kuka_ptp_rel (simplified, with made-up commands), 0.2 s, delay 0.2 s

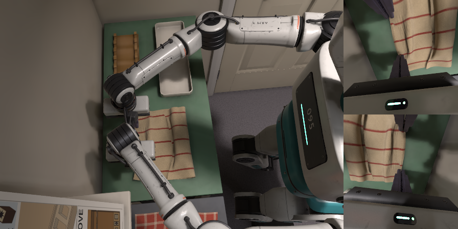R joints 83 10 -83 52 81 -91 -54, 594 -89 797, 0 0 -100, 99 11 0, 2. L joints 88 7 -93 57 90 -86 -34, 568 45 797, 0 0 -100, -100 -10 0, 2. Torso joints 264. Base. Camera 426 236 1674, 4 -38 -92, -100 -4 -3

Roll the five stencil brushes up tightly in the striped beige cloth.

R: PTP_REL {A1 1.81, A2 4.58, A3 0.97, A4 10.91, A5 2.60, A6 -3.44, A7 6.88}
R: GRIP(2.5)
L: PTP_REL {A1 3.00, A2 3.04, A3 0.52, A4 9.39, A5 2.28, A6 -1.88, A7 6.36}
L: GRIP(0.1)
SET_torso({t1 2.0})
